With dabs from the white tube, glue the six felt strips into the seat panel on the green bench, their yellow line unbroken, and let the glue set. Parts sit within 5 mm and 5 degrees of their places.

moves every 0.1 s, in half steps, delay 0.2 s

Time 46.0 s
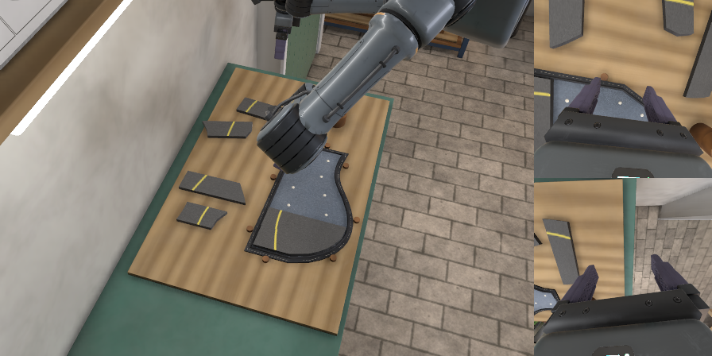C550 R520745580495600499512502599094e601690561 L520760490466593511532500595076e518665412

L480500599500502498500
L480500599500502498500
L480500599500504500500
L480498599
L483502589500502500500
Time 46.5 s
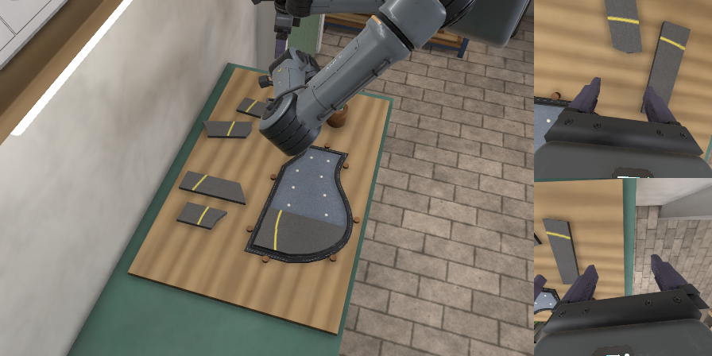C550 R520745580495600499513502599094e601690561 L514760518468594512535500594076e519676436

L485510574500502500500
L490518548
L495522521
L499520504
L500510500
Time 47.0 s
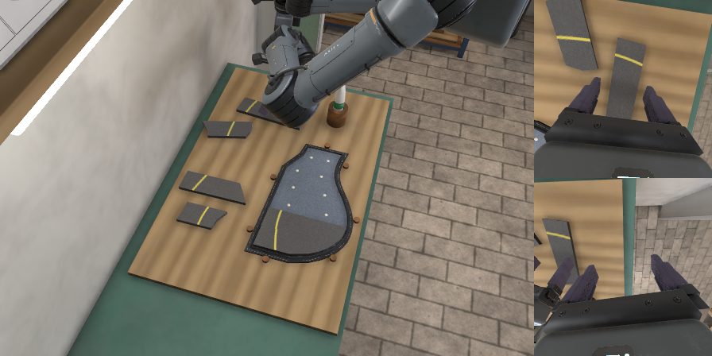C550 R520745580495600499512501599094e601690561 L510763538468594512536500593076e520678453

hold
L500500500
hold
hold
hold
L500510500
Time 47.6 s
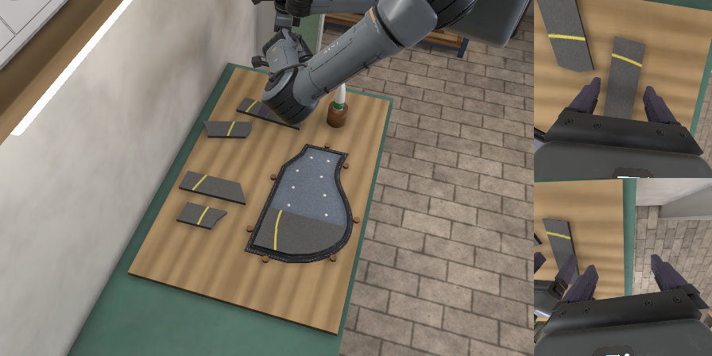C550 R520745580495600499512502599094e601690561 L510765538468594513537500593076e520678453

L500520500
L500522500
L500518500
L500512500
hold
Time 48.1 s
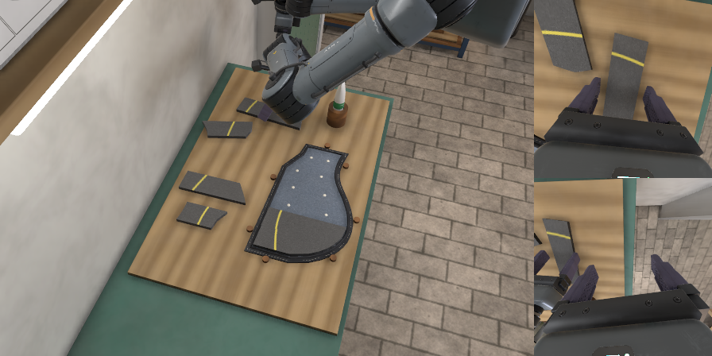C550 R520745580495600499512502599094e601690561 L510769538468594513537500593076e520678454

hold
L500500500500500500460
L500500500500500500460
L500500500500500500460
hold
L500500500500500500460
L500500500500500500460
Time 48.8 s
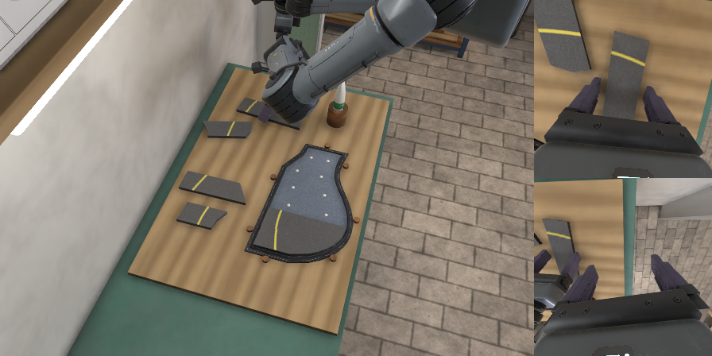C550 R520745580495600499512502599094e601690561 L510770538468594513537500593065e520678454

L500500500500500500490
L500500500500500500490
L500500500500500500490
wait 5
L500490500
L502474498
L504456485
L508448471
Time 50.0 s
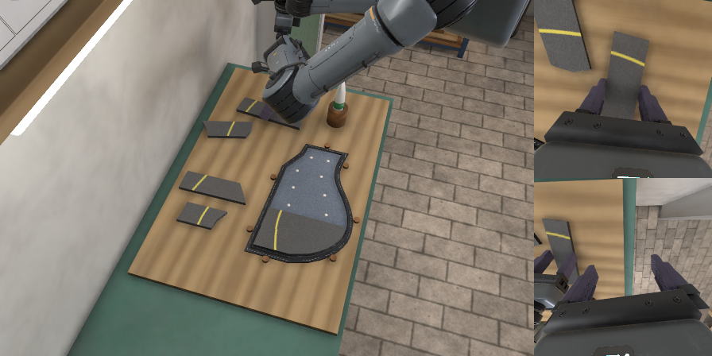C550 R520745580495600499512502599094e601690561 L510768538468594513537500593057e520678453

L514464440498498500500
L525488414
L530500401500496500500
L529500399
L528500402500498500500
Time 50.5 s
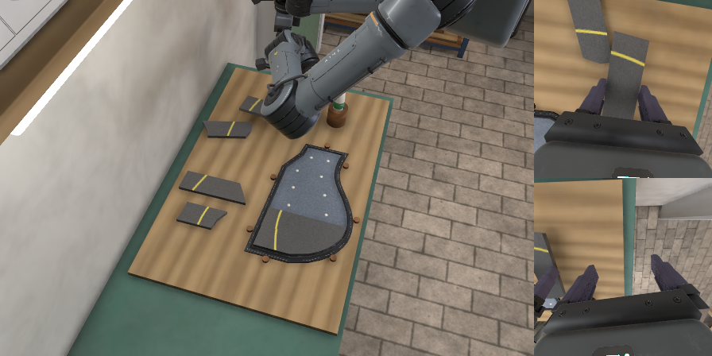C550 R520745580495600499512502599094e601690561 L515759522467594512536500593057e520676435

L528500404500498500500
L530502403500496498500
L530502401
L530500401500498500500
L528498404500498500500
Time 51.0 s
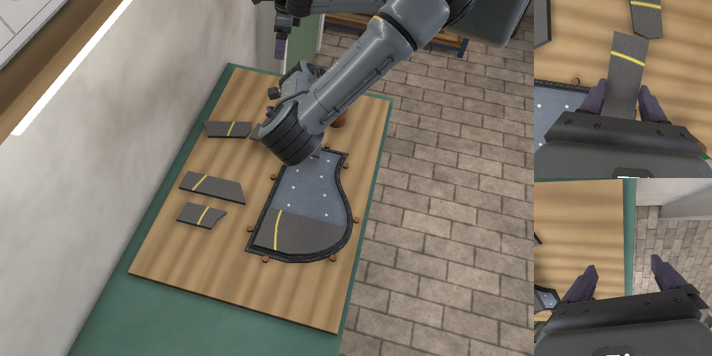C550 R520745580495600499512502599094e601690561 L523759495467594511533500595057e519665412

L528500404500498500500
L528500402500496500500
L528500402
L527500408500498502500
L520508423500498502500
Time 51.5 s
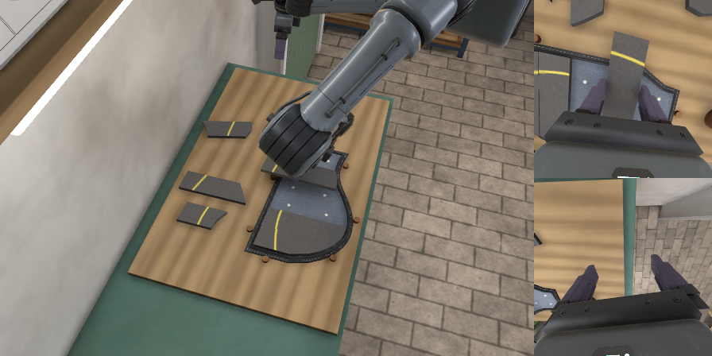C550 R520745580495600499512502599094e601690561 L531759467468594510530500595057e520650395

L515516442
L510522468500498500500
L505524489
L500516500
hold
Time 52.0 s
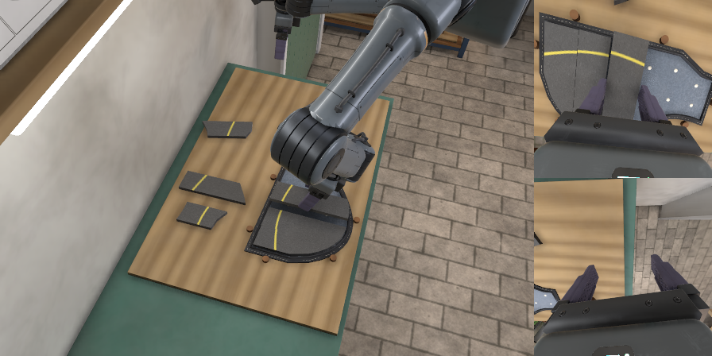C550 R520745580495600499512502599094e601690561 L535762451467594510529500596057e524647390

L500502500
L500502500
hold
hold
L500506498
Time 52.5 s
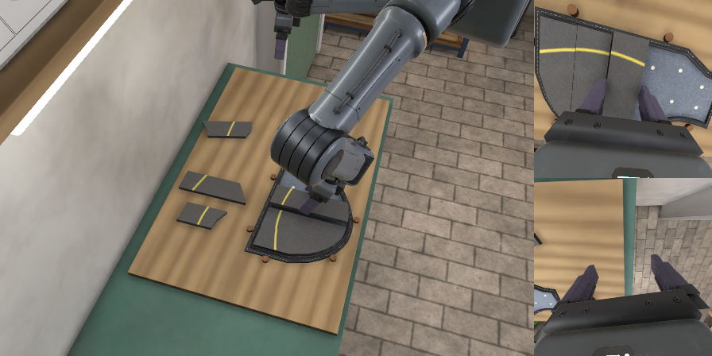C550 R520745580495600499512502599094e601690561 L535764451467594510529500596057e524649391

L499512496502500500500
L499512496
L499508496
L499504496
L499504496
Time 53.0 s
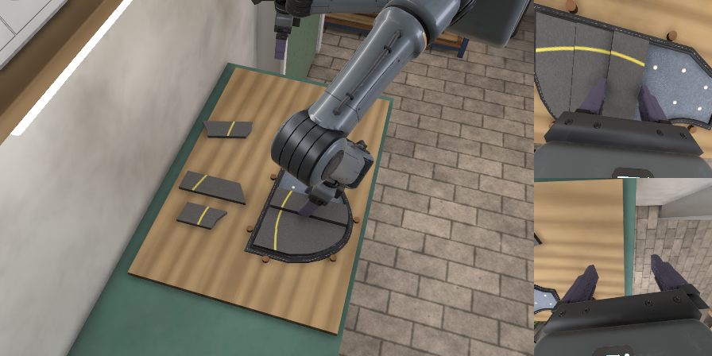C550 R520745580495600499512502599094e601690561 L535767450467594510529500596057e524650392

L500506498494498501500
L500508500488498504500
L500506500490500503500
hold
hold
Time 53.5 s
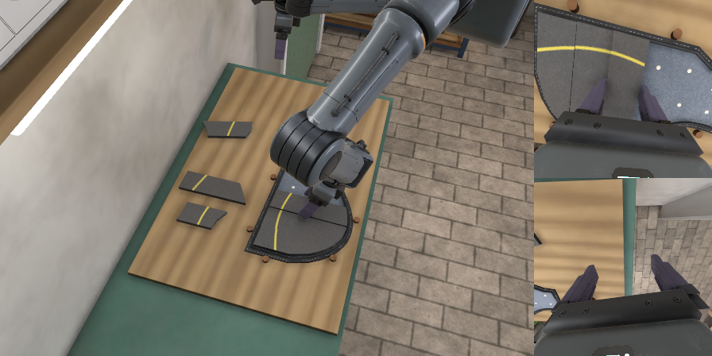C550 R520745580495600499513502599094e601690561 L535768450465594505528505596057e523652394

hold
L500500500500500500515
L500500500500500500509
hold
hold
L500498500
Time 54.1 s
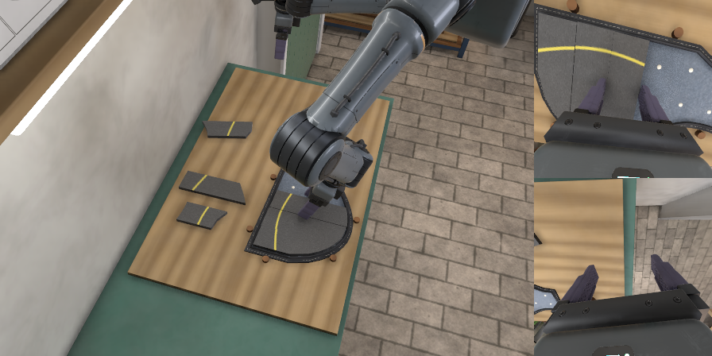C550 R520745580495600499512502599094e601690561 L535768450465594505529506596072e523652394

L500490500502500500500
L496478501504500499510
L484464504506500497500
L467458510508500497500
L440470518
